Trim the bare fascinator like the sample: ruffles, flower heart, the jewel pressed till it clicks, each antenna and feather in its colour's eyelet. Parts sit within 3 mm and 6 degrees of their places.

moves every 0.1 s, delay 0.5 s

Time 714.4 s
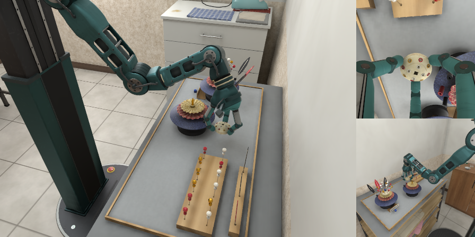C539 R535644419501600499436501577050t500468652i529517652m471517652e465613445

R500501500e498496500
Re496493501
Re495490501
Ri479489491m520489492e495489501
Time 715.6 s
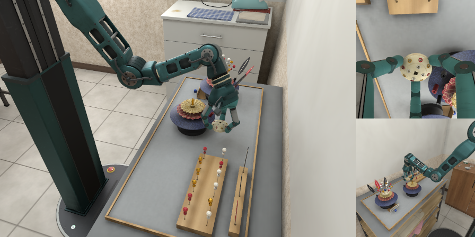C539 R534644420499600500435500576050t500468652i529517652m471517652e461606445

R500500500i479490492m520490492e497485501
R500499500i479490492m520490492e498488500
Ri479490492m520490492e498491500
Ri479490492m520490492
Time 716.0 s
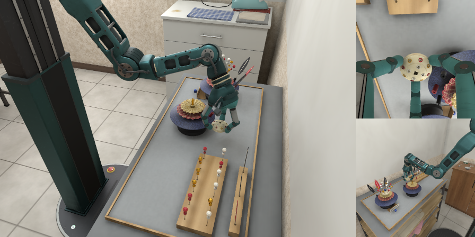C539 R534644420499600500435500576050t500468652i529517652m471517652e459599446

Ri479490492m520490492
Ri479490492m520490492
Ri479490492m520490492
Ri479490492m520490492
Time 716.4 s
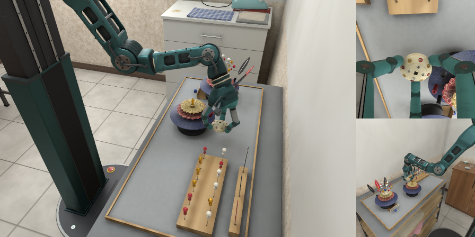C539 R534643420500600500435500576050t500468652i529517652m471517652e458592446

Ri479490492m520490492
R499498501i479490492m520490492
R496490507500497500500i479490492m520490492
R491480514500494500500i479490492m520490492
R484471524500491500500i479490492m520490492
R476467531500488500500i479490492m520490492
R469468535500484500500i479490492m520490492
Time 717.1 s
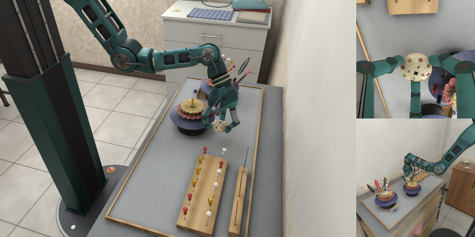C539 R534644420500600500435500576050t500468652i529517652m471517652e458591446

R465472535500483500500i479490492m520490492
R466482530500484501500i479490492m520490492
R470492524501487501500i479490492m520490492
R479501515501491501500i479490492m520490492
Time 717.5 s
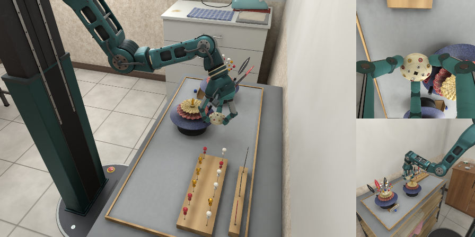C539 R531637426500600500430500571050t500468652i529517652m471517652e455593448

R489506508500495501500i479490492m520490492
R496506503i479491492m520490492
Ri479491492m520490492
R500500500501500500500i479491492m520490492
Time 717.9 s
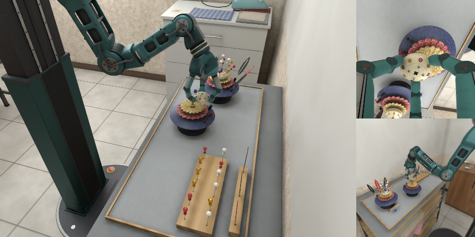C539 R518625439501600499416501554050t500468652i529517652m471517652e444598452

Ri479491492m520490492
Ri479491492m520490492
R500500500i479491492m521490492
R501502500500502500500i479491492m521490492
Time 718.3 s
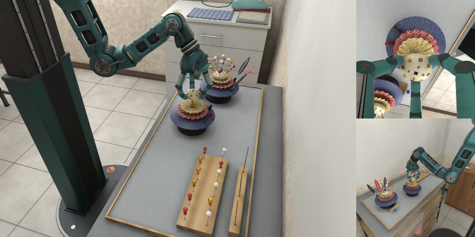C539 R512627444500600499411500546050t500468652i529517652m471517652e438599453

R501505500499503499500i479491492m521490492
R501506500i479491492m520490492
R499506500i479491492m520490492
R499506500i479491492m521490492
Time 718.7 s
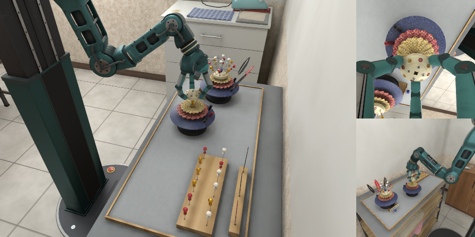C539 R512627444500600500411500546050t500468652i529517652m471517652e438599453

R500506500i479491492m521491492
R500506500i478491492m521491492
R500505500i478491492m521491492
R500503500i478491492m521491492
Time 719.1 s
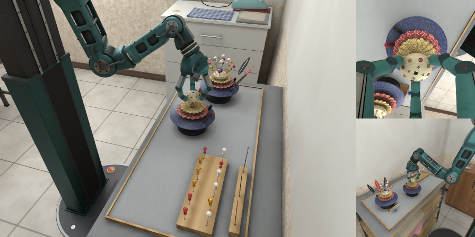C539 R512628444501600499412501548050t500468652i529517652m471517652e437600453

Ri478491492m521491492
Ri478491492m521491492
R500500500i478491492m521491492
R500501500i478491492m521491492
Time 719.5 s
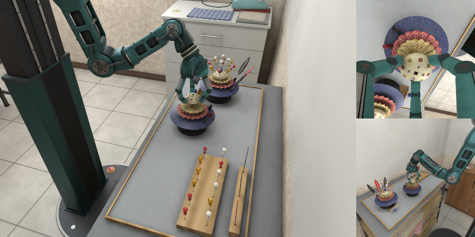C539 R512631444501600499412501548050t500468652i529517652m471517652e436600453

R500506500i478491492m521491492
R500511500i478491492m521491492
R500511500i478491492m521491492
R500508500t500510497i483493495m516493495
Rt500504499i494498499m506498499
R500502500t500499500i501500500m499500500
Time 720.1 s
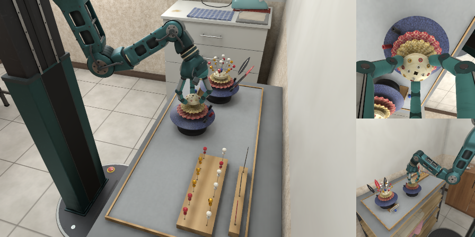C539 R512632444501600499412501548050t500468652i529517652m471517652e436600453

Rt500499500
Rt500498500i501501500m499501500
hold
hold
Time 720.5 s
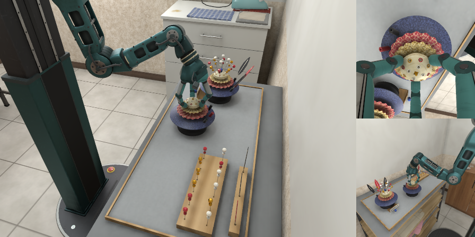C539 R512636444501600499412501548050t500468652i529517652m471517652e434600453

hold
hold
hold
hold
R500489501500501500500t500496500i504502500m496502500
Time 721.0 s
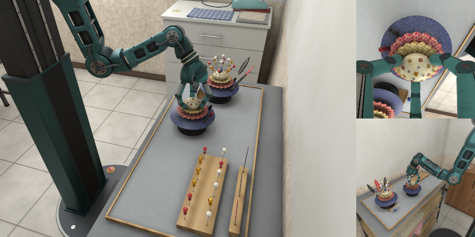C539 R512636444501600499412501548055t500465652i531518652m469518652e434600453

R498479503500503500500t500495500
R493475511500507499500m496502500
R487479521500511498500t500503500i497498500m502499500
R483489536501515497500t500509500i491495500m508495500
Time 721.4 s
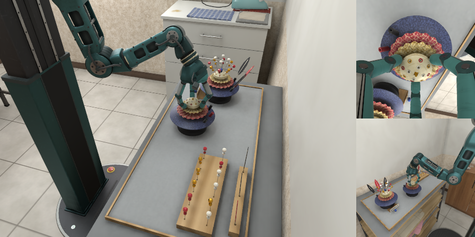C539 R512636444501600499412501548055t500465652i531518652m469518652e434600453

R482500547501518497500t500511500i490494500m510494500
R485511553501519497500t500511500i490494500m510494500
R491517554501519497500t500511500i490494500m510494500
R497522553501518497500t500501500i497498499m503498499
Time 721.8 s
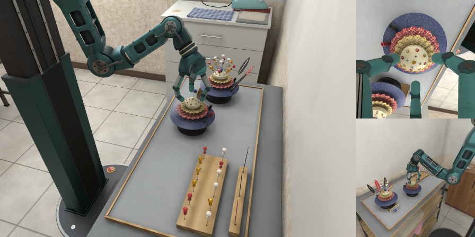C539 R510628447502600499416502554063t500460652i535520652m466520652e435600454

R503525552501518497500t500507498i490494496m509495497
R508527551501517497500t500503500i497498500m503498500
R513527550501517497500t500504499i495497499m505497499
R518528547501517497500t500498501i502501502m498501502
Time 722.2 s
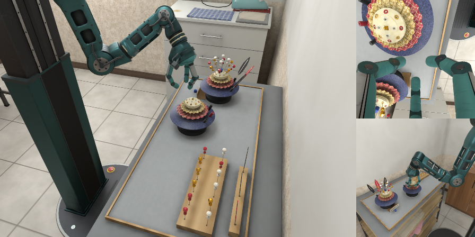C539 R504629466507600499432505573038t500473652i524514653m476514652e432601458

R521528543502517497500t500501500i498499500m502499500
R520524534502515497500t500507498i492495496m508495496
R516519523501513497500t500500501i499500500m501500500
R509516511501508498500i504502502m497502502
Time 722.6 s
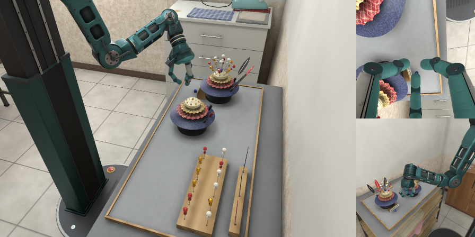C539 R506639487511599497452508588023t500480651i516509651m483510651e437599466

R504514503501504499500
R501509499t500499500
hold
hold
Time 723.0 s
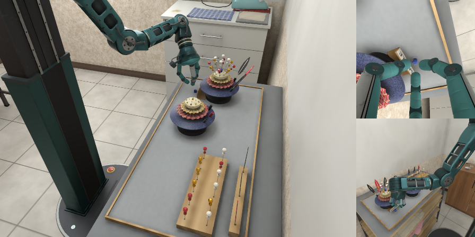C539 R514650503514599495474508596013t500483651i512507650m488507650e449592479

hold
R501504500
R502508500
R502511500
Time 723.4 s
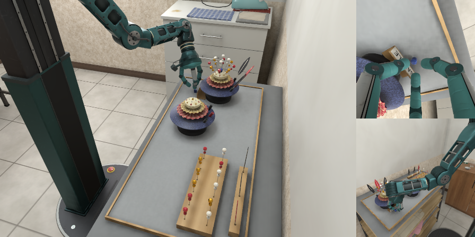C539 R516655504515599495479508598023t500479652i517510653m483510652e453589483

R502512499
R501511499
R501508500
R501504500
hold
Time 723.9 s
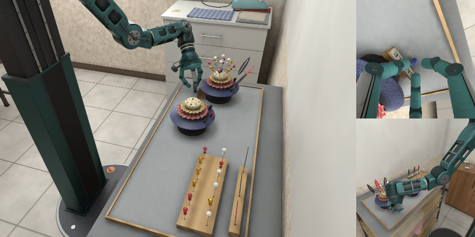C539 R516656504515599495479508597023t500480652i517510653m483510652e454588483

hold
Rt500502500i497499500m502499500
Rt500504500i496497500m504498500
Ri495497500m504497500
